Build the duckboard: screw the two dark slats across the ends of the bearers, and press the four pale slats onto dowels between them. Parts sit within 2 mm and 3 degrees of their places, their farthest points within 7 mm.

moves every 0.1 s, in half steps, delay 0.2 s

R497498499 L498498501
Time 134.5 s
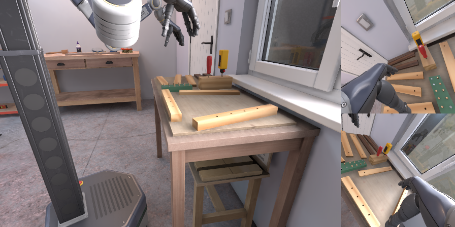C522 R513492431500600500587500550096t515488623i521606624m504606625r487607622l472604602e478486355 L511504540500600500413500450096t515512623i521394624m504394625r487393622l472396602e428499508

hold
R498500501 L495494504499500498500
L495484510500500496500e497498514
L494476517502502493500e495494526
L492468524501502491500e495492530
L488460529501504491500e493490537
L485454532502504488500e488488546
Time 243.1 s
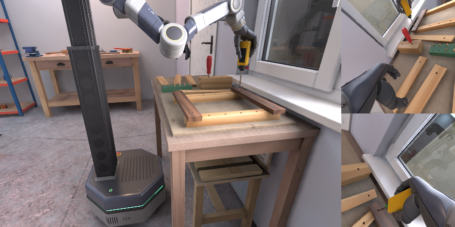C522 R590517476507600499583495556035t500516622i522563624m505569625r488574622l473565609e507499422 L524528583500600500410500544061t515491625i523416626m506416625r490460566l478461559e440440626

hold
R499522496
hold
hold
R496522495
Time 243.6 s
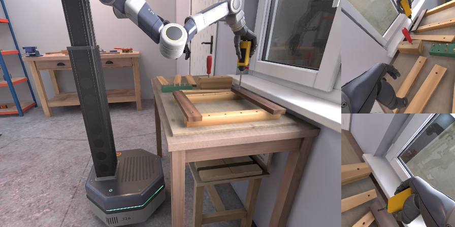C522 R590517476507600499583495556035t501516622i522563624m505569625r488574622l473565609e507499422 L524528583500600500410500544061t515491625i523416626m506416625r490460566l478461559e440440626

hold
R498522494
R499522496
hold
R497522497
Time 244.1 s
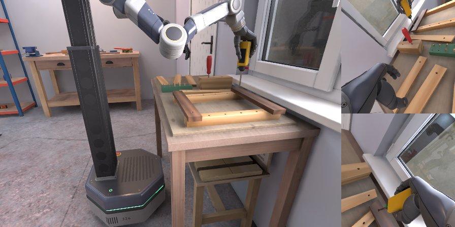C522 R590518476507600499583495556035t501516622i522563624m505569625r488574622l473565609e507500422 L524528583500600500410500544061t515491625i523416626m506416625r490460566l478461559e440440626

hold
R498524494t514520498
hold
Ri499494498m499493498r500496499
R497524497
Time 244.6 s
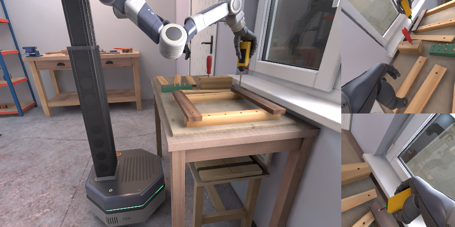C522 R590518476507600499583495556035t501516622i522563624m505569625r488574622l473565609e507500422 L524528583500600500410500544061t515491625i523416626m506416625r490460566l478461559e440440626

hold
R497524497
hold
R499524496
hold
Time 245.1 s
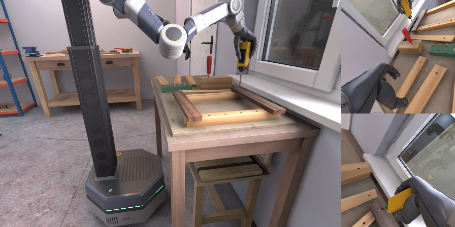C522 R590518476507600498583495556035t501516622i522563624m505569625r488573622l473565609e507500422 L524528583500600500410500544061t515491625i523416626m506416625r490460566l478461559e440440626

R498524494
hold
R499524496
R497526497
hold
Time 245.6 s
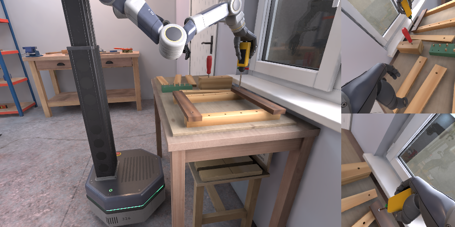C522 R590518476507600498583495556035t501516622i522563624m505569625r488573622l473565609e507500422 L524528583500600500410500544061t515491625i523416626m506416625r490460566l478461559e440440626

hold
hold
R499526496
hold
R498526494
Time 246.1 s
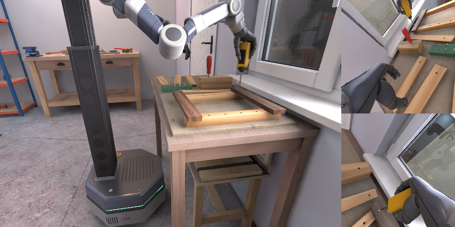C522 R590519476507600498583495556035t501515622i522563624m505569625r488573622l473565609e507500422 L524528583500600500410500544061t515491625i523416626m506416625r490460566l478461559e440440626

R498526494
hold
hold
hold
hold
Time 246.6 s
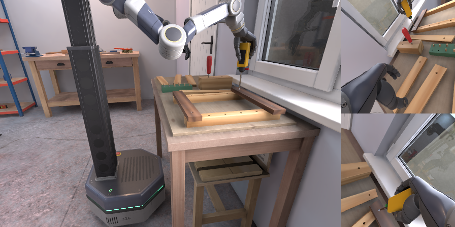C522 R590519476507600498583495556035t501515622i522563624m505569625r488573622l473565609e507500422 L524528583500600500410500544061t515491625i523416626m506416625r490460566l478461559e440440626

hold
hold
hold
hold
hold
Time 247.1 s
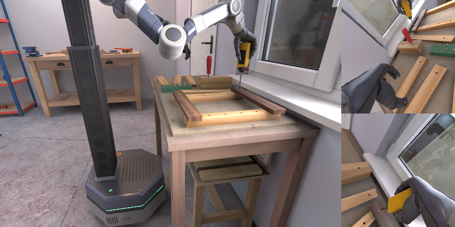C522 R590519476507600498583495556035t501515622i522563624m505569625r488573622l473565609e507500422 L524528583500600500410500544061t515491625i523416626m506416625r490460566l478461559e440440626

hold
hold
hold
hold
hold
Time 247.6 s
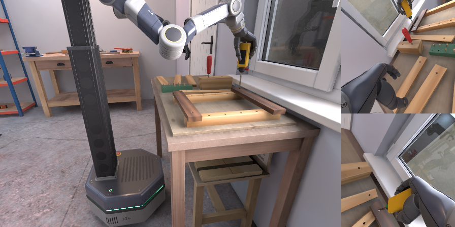C522 R590519476507600498583495556035t500516622i522562623m505569625r488573622l473565609e507500422 L524528583500600500410500544061t515491625i523416626m506416625r490460566l478461559e440440626

R499510496e498500494
R499494496
R499472496503500501500
R491452499502496499500t508520497i499491498m500494498
R468444511501490497500t501520497i499488497
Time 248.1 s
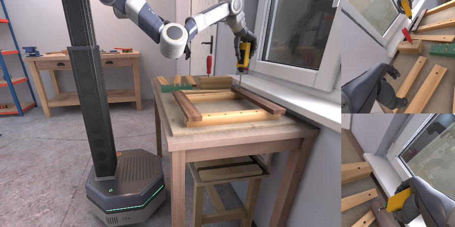C522 R590516476505600499582497557037t511516624i522567625m504569626r487571622l473565609e508498421 L524528583500600500410500544061t515491625i523416626m506416625r490460566l478461559e440440626

R442450521502484499500t498519497
R421470529500478500500t498519497
R410488533500476500500t498519497e479520491
R402498536500476500500e474524493
R402500536500476500500e475524497
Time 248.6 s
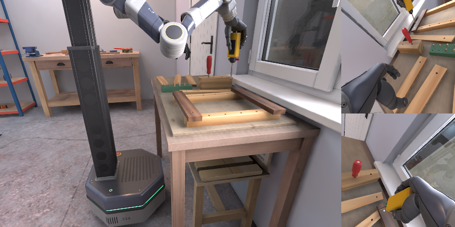C522 R574507483506600500572495569036t506516623i521565625m504569626r487572622l473565609e505500419 L524528583500600500410500544061t515491625i523416626m506416625r490460566l478461559e440440626

R402498536500476500500t500519496i499490497e478524500
R401498537501476502500e480522504
R402498536501476502500e483518505
R402498536500474500500
R402498536500474500500
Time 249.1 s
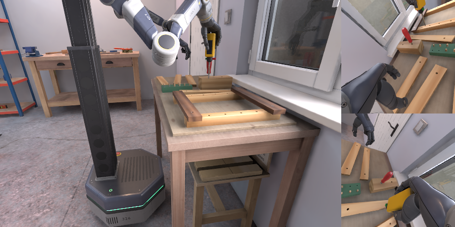C522 R547508494506600502554495584036t502516623i521564625m504569626r487573622l473565609e499506419 L524528583500600500410500544061t515491625i523416626m506416625r490460566l478461559e440440626

R402498536500476500500
R402498536500476500500
R402498536500476500500
R406498535501476502500e504506516
R410498533501478502500e508504516
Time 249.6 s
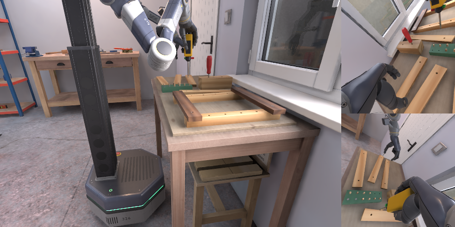C522 R520508505506600504533495594036t502516623i521564625m504569626r487573622l473565609e496511424 L524528583500600500410500544061t515491625i523416626m506416625r490460566l478461559e440440626

R423502528500480500500
R437510520500482500500
R458526512500486500500
R475538508500488500500
R486536503502492499500
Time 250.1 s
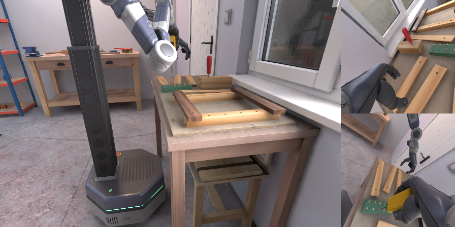C522 R500512512505600504514495599036t502516623i521564625m504569626r487573622l473565609e494514428 L524528583500600500410500544061t515491625i523416626m506416625r490460566l478461559e440440626

R494528500
R499516496
hold
R499498498
hold
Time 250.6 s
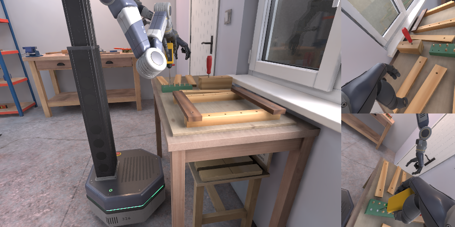C522 R500518513505600505512494599036t502516623i521564625m504569626r487573622l473565609e486518427 L524528583500600500410500544061t515491625i523416626m506416625r490460566l478461559e440440626

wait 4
R499498496
hold
R499498496500498500500
hold
hold
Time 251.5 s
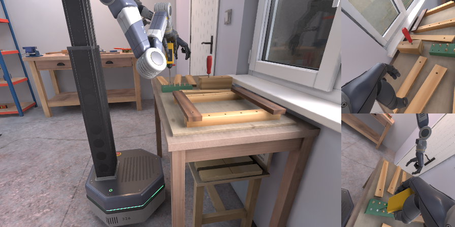C522 R500518513505600505511494599036t502516623i521564625m504569626r487573622l473565609e486518427 L524528583500600500410500544061t515491625i523416626m506416625r490460566l478461559e440440626

hold
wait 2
R494506496
R490512497
R492510497
R497510497
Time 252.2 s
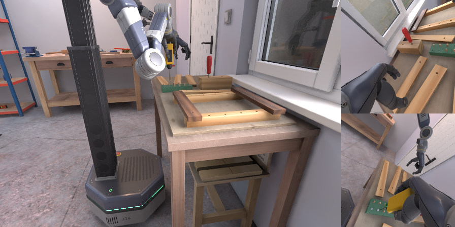C522 R499520513505600505511494599036t502516623i521564625m504569626r487573622l473565609e484519426 L524528583500600500410500544061t515491625i523416626m506416625r490460566l478461559e440440626

R499510498
R499510498
R497512497
R499512496i500491497r501498500
hold
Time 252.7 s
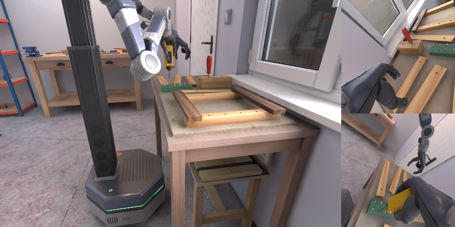C522 R498522512505600506511494599036t501516622i521564624m504569625r487573622l473565609e480521426 L524528583500600500410500544061t515491625i523416626m506416625r490460566l478461559e440440626

hold
hold
hold
hold
R499504498
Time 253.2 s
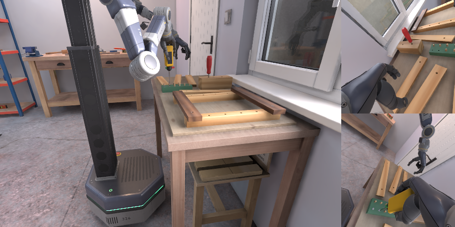C522 R499522513506600506511493599035t499516622i521562624m505569625r488574622l473565609e480521426 L524528583500600500410500544061t515491625i523416626m506416625r490460566l478461559e440440626

R499492498
R499478498
R499464498
R497456497
R495458498
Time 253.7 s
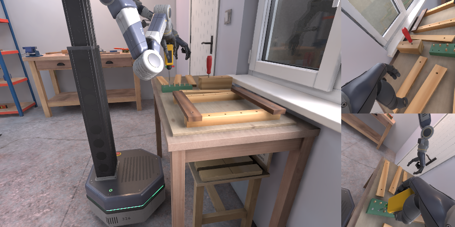C522 R499516512505600505511494599035t500515622i521563624m504569625r488573622l473565609e486519427 L524528583500600500410500544061t515491625i523416626m506416625r490460566l478461559e440440626

R497464499
R499478498
hold
hold
R497498497
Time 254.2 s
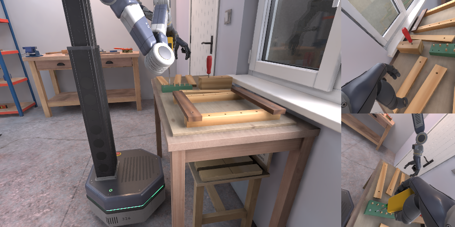C522 R499511513505600505511494599036t500515622i521563624m504569625r488573622l473565609e494514429 L524528583500600500410500544061t515491625i523416626m506416625r490460566l478461559e440440626

hold
hold
hold
R499476496500504500500
R500454489500508500500
R507452463500512500500e530472488
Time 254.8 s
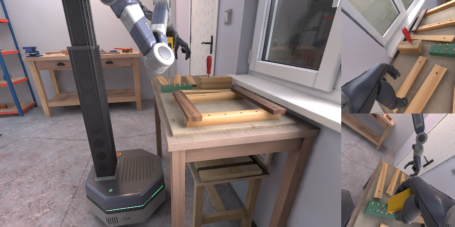C522 R499509512505600505512494599036t501515622i521563624m504569625r488573622l473565609e496513429 L524528583500600500410500544061t515491625i523416626m506416625r490460566l478461559e440440626

R513462435500516500500e503486464
R519476411500520500500e475494437
R521488399500520500500e452488405
R521494395500522500500e432488398
R521496395498522501500e420490407
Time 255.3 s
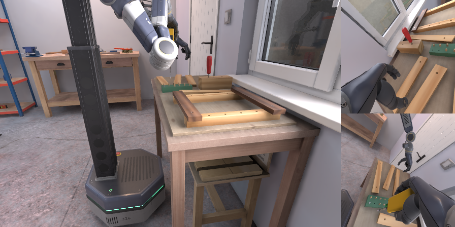C522 R502500497505600505526494596036t501515622i521563624m504569625r488573622l473565609e493509416 L524528583500600500410500544061t515491625i523416626m506416625r490460566l478461559e440440626

R522496397498520501500e410486419
R524494396498520501500e408490435
R524494396498522501500e418510472
R522494397497522499500e431516493
R522496397498522501500e441510497
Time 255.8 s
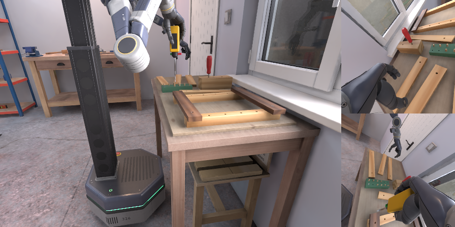C522 R509499465506600504547494588036t501515622i521563624m504569625r488573622l473565609e468508399 L524528583500600500410500544061t515491625i523416626m506416625r490460566l478461559e440440626

R522496397498522501500e451504496
R522494397500522500500e460498492
R524494396500522500500e470494488
R524494396498522501500e478490487
R522494399498522501500e482486486
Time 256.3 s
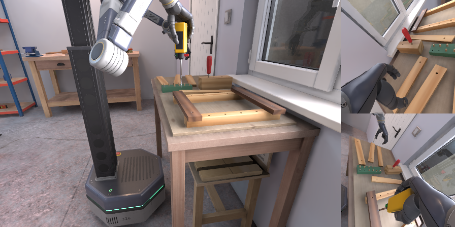C522 R515499439506600503563494577036t501515622i521563624m504569625r488573622l473565609e454510398 L524528583500600500410500544061t515491625i523416626m506416625r490460566l478461559e440440626

R521494401497522499500e484484482
R519496407497520499500e489484483
R517500418498516501500e492488486
R515506434498514501500e493494494
R508522456497514499500e490508508
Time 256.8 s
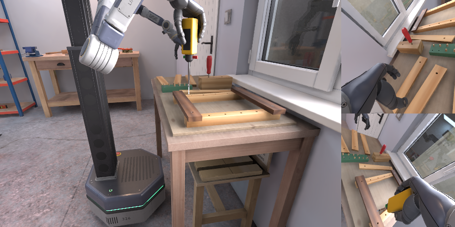C522 R521498409506600501578495562036t501515622i521563624m504569625r488573622l473565609e450506394 L524528583500600500410500544061t515491625i523416626m506416625r490460566l478461559e440440626

R502536473499512498500e487520520
R500536489500506500500
R499528498
R498514501
R498502501499502498500
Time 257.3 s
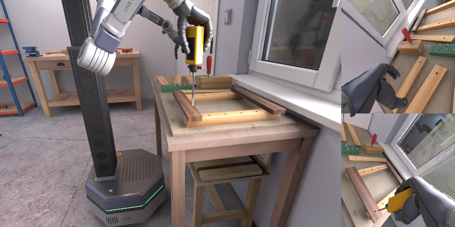C522 R523507402506600500583495556036t501515622i521563624m504569625r488573622l473565609e447510399 L524528583500600500410500544061t515491625i523416626m506416625r490460566l478461559e440440626

hold
hold
hold
hold
R496496501
R497496503
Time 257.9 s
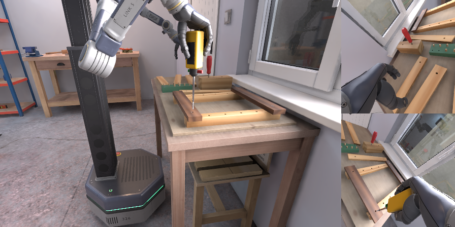C522 R523508402506600500583495555036t501515622i521563624m504569625r488573622l473565609e447511400 L524528583500600500410500544061t515491625i523416626m506416625r490460566l478461559e440440626

R497496503
hold
hold
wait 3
R497502499
R496508500
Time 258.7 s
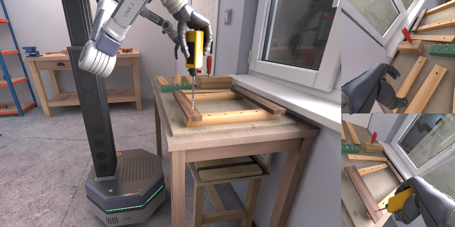C522 R523508402506600500583495555036t501515622i521563624m504569625r488573622l473565609e447511400 L524528583500600500410500544061t515491625i523416626m506416625r490460566l478461559e440440626

R496508500
R498506501
R498508501
R498510501498500501500
R498510501
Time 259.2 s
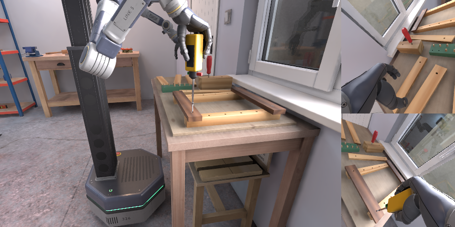C522 R522510402506600500583494555036t501515622i521563624m504569625r488573622l473565609e446513402 L524528583500600500410500544061t515491625i523416626m506416625r490460566l478461559e440440626

R498512501e504512516
R496510500e509514518
R496506501e508512514
R496504501
R497504499
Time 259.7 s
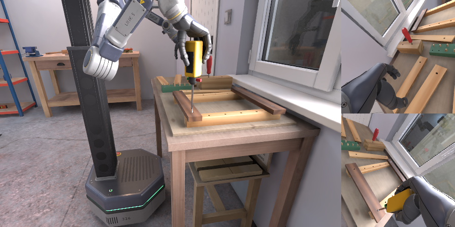C522 R522514402506600500583495555035t500516622i521563624m504569625r488573622l473565609e447516406 L524528583500600500410500544061t515491625i523416626m506416625r490460566l478461559e440440626

R497504499
R498504501
R500506500
hold
hold
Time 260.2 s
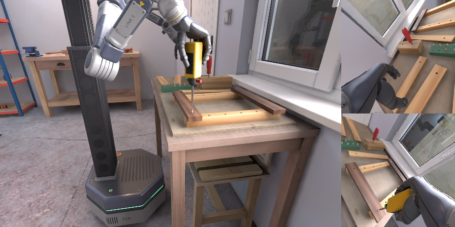C522 R523515402507600499583495555035t499516622i521563624m504569625r488573622l473565609e447516406 L524528583500600500410500544061t515491625i523416626m506416625r490460566l478461559e440440626

R497506499
hold
hold
hold
Rt508518499m501494499r499497500
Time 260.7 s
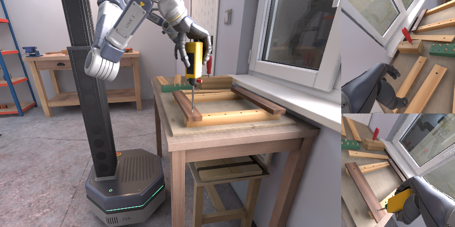C522 R522515403507600499583495555035t498516621i521563624m504569625r488573622l473565609e447516406 L524528583500600500410500544061t515491625i523416626m506416625r490460566l478461559e440440626

hold
hold
hold
hold
hold
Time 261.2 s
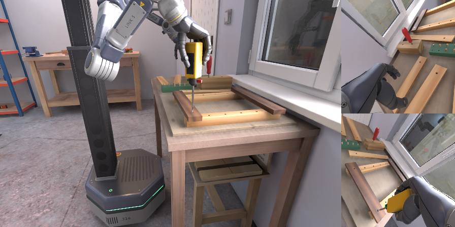C522 R522515403507600499583495555035t498516622i522563624m506569625r487573622l473565609e447516406 L524528583500600500410500544061t515491625i523416626m506416625r490460566l478461559e440440626

hold
hold
Rt509518499r500496499
hold
hold
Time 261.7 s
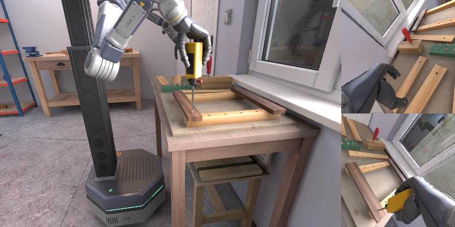C522 R522515403507600499583495555035t499516622i522563624m506569625r487572622l473565609e447516406 L524528583500600500410500544061t515491625i523416626m506416625r490460566l478461559e440440626

hold
hold
hold
hold
hold
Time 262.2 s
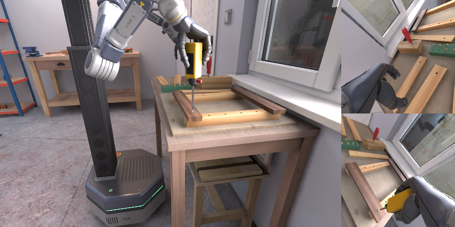C522 R522515403506600499583495555035t500516622i522563624m506569625r487572622l473565609e447516406 L524528583500600500410500544061t515491625i523416626m506416625r490460566l478461559e440440626

hold
hold
hold
hold
hold
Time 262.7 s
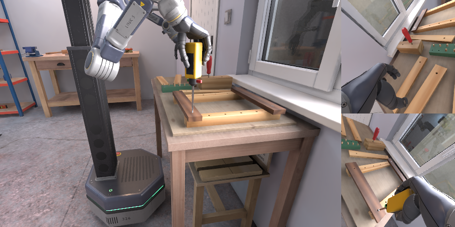C522 R522515402506600499583495555035t500516622i522563624m506569625r487572622l473565609e447516406 L524528583500600500410500544061t515491625i523416626m506416625r490460566l478461559e440440626

hold
Rt509519498r501498500
hold
hold
hold
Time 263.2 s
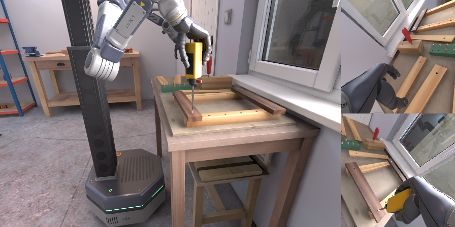C522 R522515402506600499583495555035t500516622i522563624m506569625r488572622l473565609e447516406 L524528583500600500410500544061t515491625i523416626m506416625r490460566l478461559e440440626

hold
hold
hold
hold
hold
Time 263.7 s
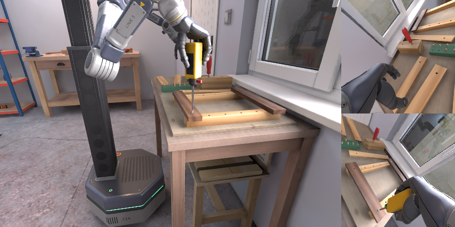C522 R522515402506600499583495555035t500516622i522563624m506569625r488572622l473565609e447516406 L524528583500600500410500544061t515491625i523416626m506416625r490460566l478461559e440440626

hold
hold
hold
hold
hold
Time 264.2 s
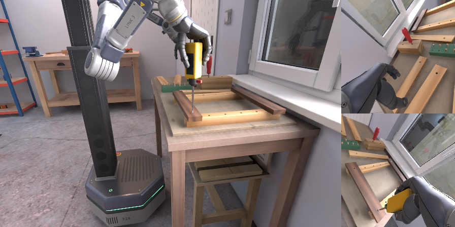C522 R522515402506600499583495555035t500516622i522563624m506569625r488572622l473565609e447516406 L524528583500600500410500544061t515491625i523416626m506416625r490460566l478461559e440440626

hold
hold
hold
hold
Rt510519498m499495498r500497499
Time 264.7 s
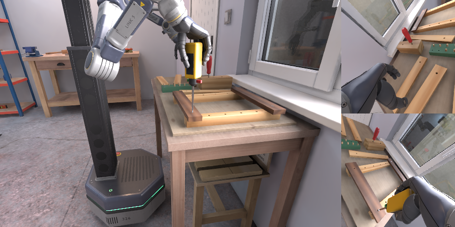C522 R522515402506600499583495555035t500516622i522563624m506569625r488572622l473565609e447516406 L524528583500600500410500544061t515491625i523416626m506416625r490460566l478461559e440440626

hold
hold
R499496498
R499488498
hold
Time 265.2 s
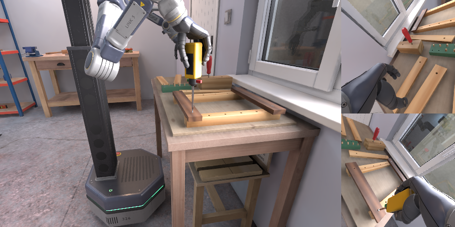C522 R523514402506600499583495555036t503516623i522564624m505569625r488572622l473565609e447516406 L524528583500600500410500544061t515491625i523416626m506416625r490460566l478461559e440440626

Rt504520497m500495499r500499500
R496500501
R496502501t502519497i499489497
R498504501
hold
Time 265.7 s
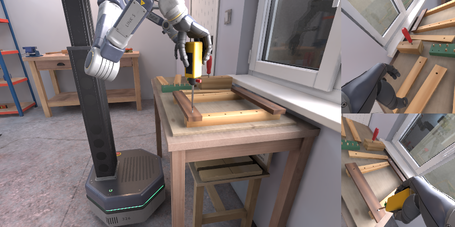C522 R523514402506600499583495555036t503516623i522565624m505569625r487572622l473565609e448516406 L524528583500600500410500544061t515491625i523416626m506416625r490460566l478461559e440440626

R499506498
R499508498
hold
Rt504518498r501497499
hold
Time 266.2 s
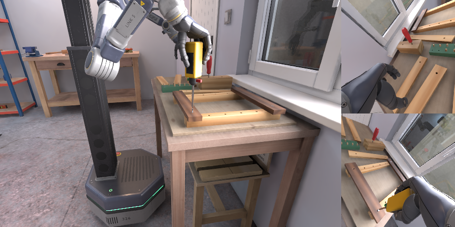C522 R523514402507600499583495555035t501516622i522564624m505569625r487572622l473565609e448516406 L524528583500600500410500544061t515491625i523416626m506416625r490460566l478461559e440440626

hold
R497506499
hold
Rr500498500
hold
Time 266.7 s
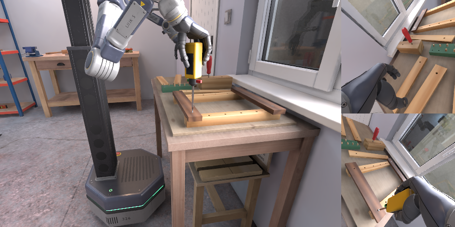C522 R523515402506600499583495555035t499516622i522563624m505569625r488572622l473565609e448516407 L524528583500600500410500544061t515491625i523416626m506416625r490460566l478461559e440440626

hold
hold
R499508498
R499516498e505512517
R497522499t508518498i500492497e508516525
R497526499e508516525
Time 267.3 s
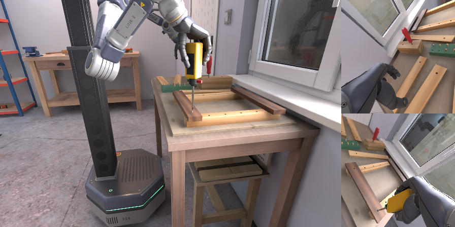C522 R523515403507600499583495555034t498516622i521562624m505569625r488573622l473565609e448517408 L524528583500600500410500544061t515491625i523416626m506416625r490460566l478461559e440440626

R499526496t519520499i499495499m499494498r500496499
hold
R502524493
R502526495
hold
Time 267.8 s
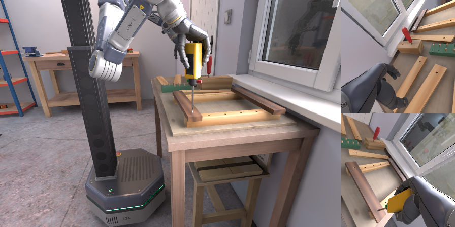C522 R522516403507600498583495555035t501516622i521563624m504569624r488572622l473565609e449518410 L524528583500600500410500544061t515491625i523416626m506416625r490460566l478461559e440440626

R500526496
R500526496
hold
R500526496
hold
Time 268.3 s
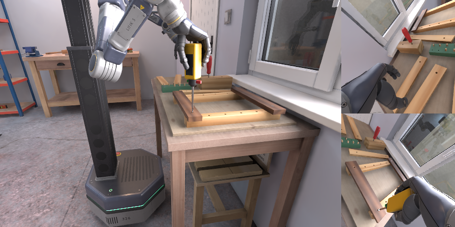C522 R522516403507600498583495556035t501516622i521563624m504569624r488572622l473565609e449518410 L524528583500600500410500544061t515491625i523416626m506416625r490460566l478461559e440440626

hold
R502526495
hold
hold
R500524496
